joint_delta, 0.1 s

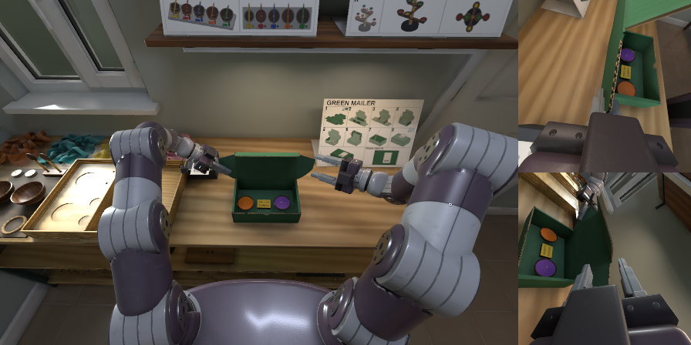R joints 32 19 29 109 -91 -77 -42, 469 -186 244, 57 79 -21, 46 -9 88, 50. L joints 12 51 12 71 -128 -71 50, 547 124 132, -1 -76 -65, -100 0 2, 7. Torso joints 656. Base. Head 0 50. Camera 18 1 748, 64 0 -77, 0 -100 0

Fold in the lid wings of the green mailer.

R534594416400353486808500 L501502500498502495499493 B500500500
